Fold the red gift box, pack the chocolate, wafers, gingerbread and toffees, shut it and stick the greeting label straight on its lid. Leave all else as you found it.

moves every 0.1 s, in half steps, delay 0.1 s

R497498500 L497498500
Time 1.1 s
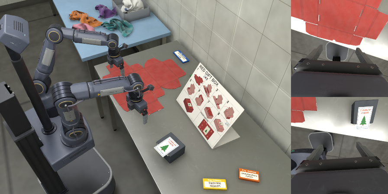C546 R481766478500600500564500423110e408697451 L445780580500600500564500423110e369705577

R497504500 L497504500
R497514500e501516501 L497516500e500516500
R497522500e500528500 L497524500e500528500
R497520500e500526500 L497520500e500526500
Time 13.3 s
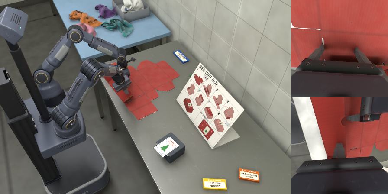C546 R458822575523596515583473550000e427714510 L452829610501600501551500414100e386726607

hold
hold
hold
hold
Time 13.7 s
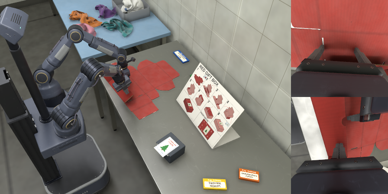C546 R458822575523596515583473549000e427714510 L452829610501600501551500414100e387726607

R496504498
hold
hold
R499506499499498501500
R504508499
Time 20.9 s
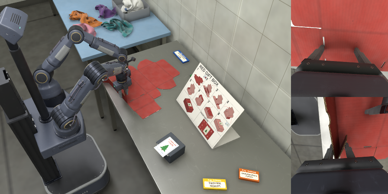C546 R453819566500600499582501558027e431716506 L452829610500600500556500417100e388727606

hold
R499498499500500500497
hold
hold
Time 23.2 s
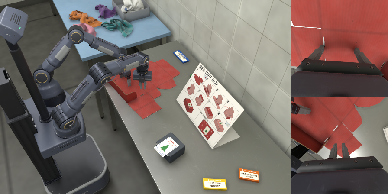C546 R488802565499600499598501482014e436721510 L453829610500600500556500417100e388726606

R564508499500538500486
R564514499500538500500
R560522497500538497500
R548538500500538497500
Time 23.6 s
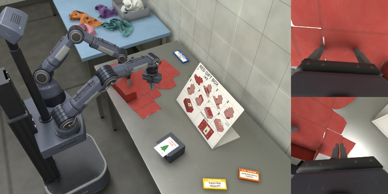C546 R501805565498600499589501455000e442730516 L453829610500600500556500417100e388726606

R533552500500538500500
R517562501500538500500
R507566499500538500500
R500566500501538499500
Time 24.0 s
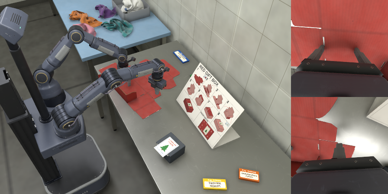C546 R508816565498600500573501432000e447738520 L453829610500600500556500417100e387726606

R500562500500536497500
R499538501499522499500
R499514501500508500500
hold
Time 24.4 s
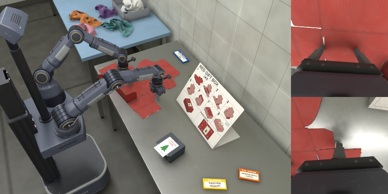C546 R508827565499600500558500418000e448742522 L453829610500600500556500417100e388726606

hold
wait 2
R499512501
R497524503
R493522507
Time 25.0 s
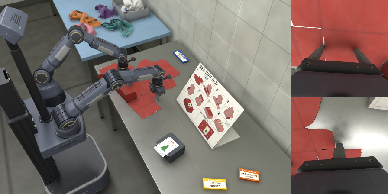C546 R508829565499600500558501418000e449743522 L453829610500600500556500417100e388726606

R491506511
R489496512
R492484510
R494472505
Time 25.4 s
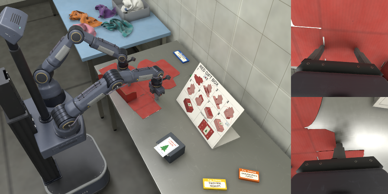C546 R507829566499600500558500418000e448743523 L453829610500600500556500417100e388726606

R492464510
R488462516
R482462525
R473462535
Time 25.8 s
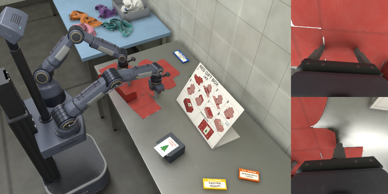C546 R506823567499600499558500418000e447740523 L453829610500600500556500417100e388726606

R464468549
R451480566
R442494576
R446514571508500506500
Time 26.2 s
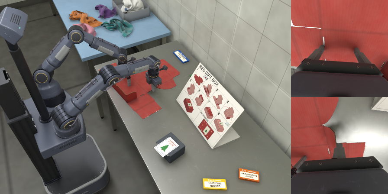C546 R499816577499600499558500418000e442738529 L453829610500600500556500417100e388727606

R455526560514500509500
R464548546516500512500
R476562533515500511500
R489556515510500508500
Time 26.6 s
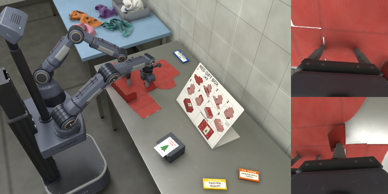C546 R491821588494600507558509419000e442740531 L453829610500600500556500417100e388727606

R496538504 L499514501500498500483
R500520500 L497490508
L495462518500498500466
L494454544
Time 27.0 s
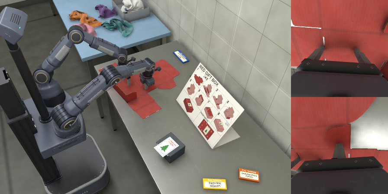C546 R489828590490599512557515419000e444743530 L452827611500600500556500417100e386725607

L490466563501498499460
L488486576500498500470
L488492579500500500467
L486498580500500500500
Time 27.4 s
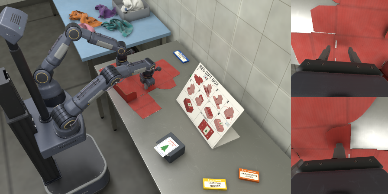C546 R489828590490599512557515419000e444743530 L451821623500600500557500418052e383725611

L488498579500498500479
L488498579
L488502576500500500481
L488520565
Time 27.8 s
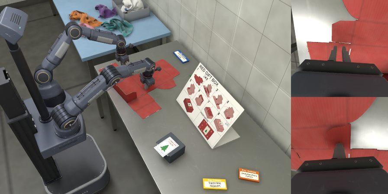C546 R489828590490599512557515419000e444743530 L448821640500600500558500418016e381727619

L492534551
L496526528
hold
L499500499
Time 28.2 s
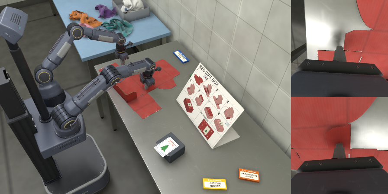C546 R489828590490599512557515419000e444743530 L447826651500600500558500418000e382732624

hold
L501502499
L504514499500498500500
L504524496
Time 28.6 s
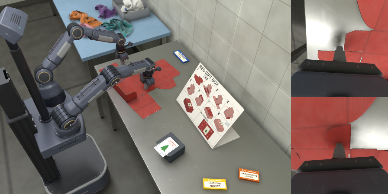C546 R489828590490599512557515419000e444743530 L447826651500600500558500418000e382732624

L506518492
L509504489
L509490489
L505478493
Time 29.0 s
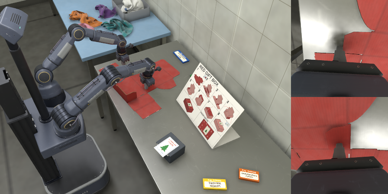C546 R489828590490599512557515419000e444743530 L448829649500600500558500419000e384734623

L505468490
L508466488
L512464481
L518460473
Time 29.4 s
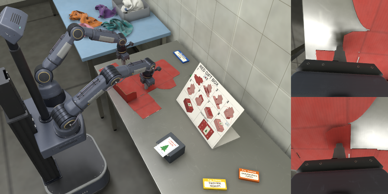C546 R489828590490599511557515419000e444743530 L449823648500600501558501419000e383731622

L526462463
L535470449
L546480434
L555494423
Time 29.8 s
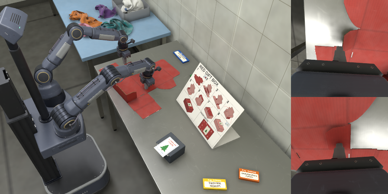C546 R490828590491599511557515419000e445743530 L453815642500600501559501419000e385730617

L549510432493500495500
L543526440488500489500
L532550452484500488500
L521562467485500489500
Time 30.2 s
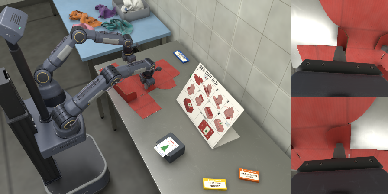C546 R490828590490599512557515419000e444743530 L462817629503600496558495419000e389733614

L512556484490500492500
R500512497499500499510 L503530497497500497510
R507480493493500495500 L495480507506500503500
R515440487486500491540 L491436517511500509540
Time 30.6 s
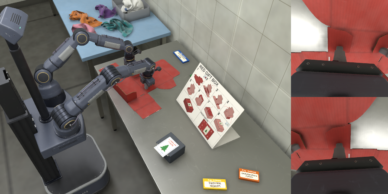C546 R490828590491599512557515419000e444743530 L466827625508599489558486419000e391737616

R527410479483500491540 L489408529514500512540
R531408475481500493534 L485410538512500516538
R526442484486500499500 L493442531505500514500
R518468499491500502500 L500470521500500508500
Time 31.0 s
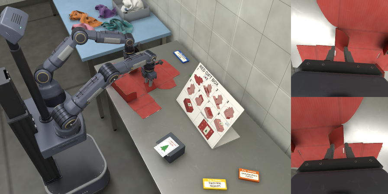C546 R495813587496600500558503418041e442741533 L464812631500600497558498419036e390734613

R515480505496500504500 L505480517497500506500
R514480506496500504500 L508482515497500506500
R513482505497500506500 L506482513
R504490502 L504490507499500501500
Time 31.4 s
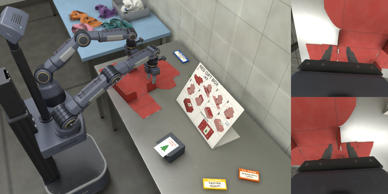C546 R500806588493600495558500418046e444757542 L465806635494600496558500419045e395740613

L500496503499500501500
Re499494496
hold
hold
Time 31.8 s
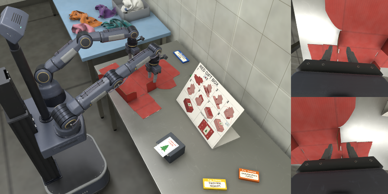C546 R500806588491600495558501418046e444760543 L466805636493600495558500419045e395742614

hold
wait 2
L496500498
hold
hold
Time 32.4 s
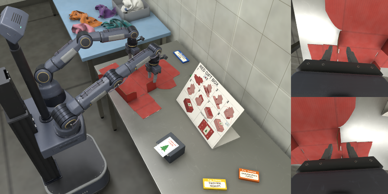C546 R500806588491600495558501418046e444760543 L466805636493600495558500419045e395741614

R496504496500500500497
R495526494500500500497
R492550494
R492558491501500499486
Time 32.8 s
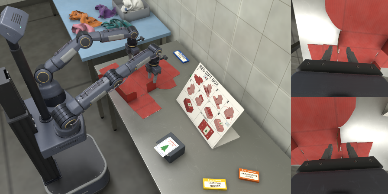C546 R500808588491599495558501418044e444758541 L466805636493600495558500419045e395741614

R498554489
R499538490
R499516496500500500500
hold
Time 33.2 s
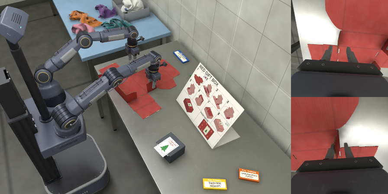C546 R500820586492600495558501418030e445753537 L466805636493600495558500419045e395741614

R497498497500500500470
hold
hold
hold
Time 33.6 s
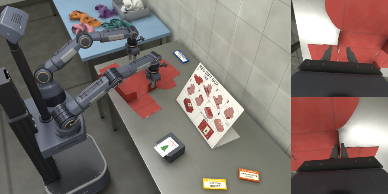C546 R500820586492600495558501418002e445753537 L466805636493600495558500419045e395741614

hold
R496496498505500493500 L490494492499500501500
R493492495512500484500 L478488485495500507500
R489490494518500475500 L470482479491502511500
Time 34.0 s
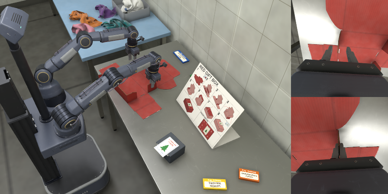C546 R499819586493600496558501418002e445750536 L465805636492600495558500419045e395741614

R486490491520500471500 L467482476491502514500
R485490489520500471500 L471486480492500512500
R485490489520500471500 L481490488
R486492491521500470500 L493496495
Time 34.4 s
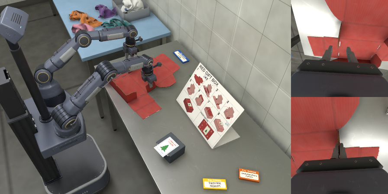C546 R497818584512599509557500418002e439731526 L459802631484598489558500418045e394739614

R485492489523498469500
R485494489523498471500 L499500499
R485496489521500473500
R485498489521500470500 L496508498500500500490
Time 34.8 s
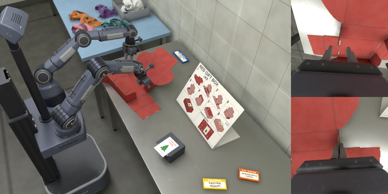C546 R494816582535590526558501418002e429717519 L459801631483598488558500418045e394739614

R485500489521500470500 L492532497
R486502491517500477500 L488554492500500500480
R490502495508500488500 L488562492
L490552492
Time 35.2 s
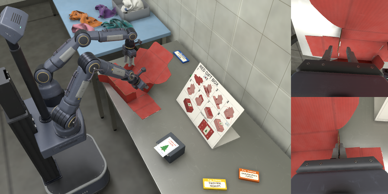C546 R492815580550578537558501418002e420713523 L457808630483598488558500418045e393738614

L493530495
hold
hold
L499498499500500500474
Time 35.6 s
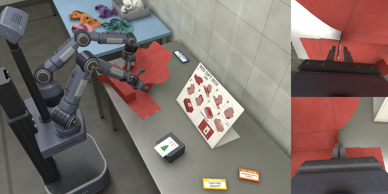C546 R491815580551577537558501418002e419713524 L456815629483598488558500418025e393738615

hold
hold
hold
R499502499500500500528
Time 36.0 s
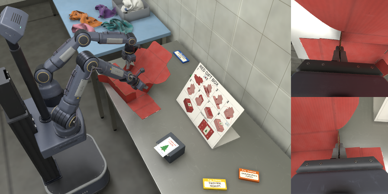C546 R491815580551577537558501418002e419713524 L456815629483598488558500418002e393739615

hold
hold
hold
hold
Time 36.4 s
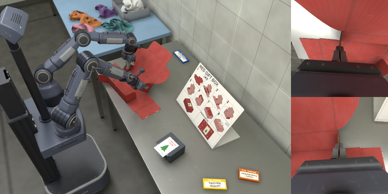C546 R491816580551577537558501419009e419713524 L456815629483598488558500418002e393739615

hold
R492484494497500503496 L496498498505500493500
R473452479491500511500 L492500494512500484500
R464430457486500518491 L486500491520500474500
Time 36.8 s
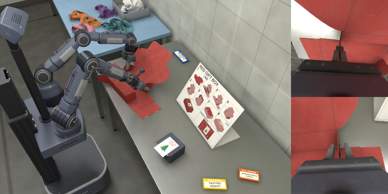C546 R490815580551578537558501419030e419713523 L456815629483598488558500418002e392738615

R479432432485500522500 L485502489521500470500
R505452417483500523495 L485504489521500470500
R531480409483500523500 L486506491521500470500
R546500407483500523496 L486508491521502473500
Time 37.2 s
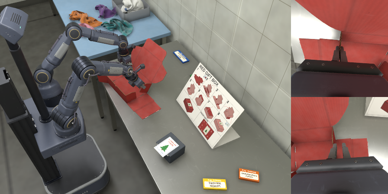C546 R487802567539588528558501418017e419707503 L453815627503600502558500419002e382723611

R553506406485500522500 L486508491521500473500
R556508406485500522496 L486510491521500473500
R553514409485500522500 L486512491520500474500
R548528416483500523500 L486514491520500474500
